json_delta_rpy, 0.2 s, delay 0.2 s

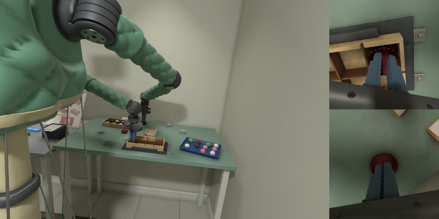R 923 -173 39, 0 0 -100, 50 87 0, 2. L 505 -231 48, 0 0 -100, 26 97 0, 11. Base. Camera -492 -586 541, 95 16 -26, 19 -98 9

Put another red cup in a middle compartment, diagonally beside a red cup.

{"right": {"position": {"x": 0.0, "y": 0.0, "z": -4.3}, "grip": 0.05}, "left": {"position": {"x": -0.5, "y": 0.0, "z": -4.1}, "rotation": {"roll": -0.2, "pitch": 0.0, "yaw": 0.0}, "grip": 0.11}}
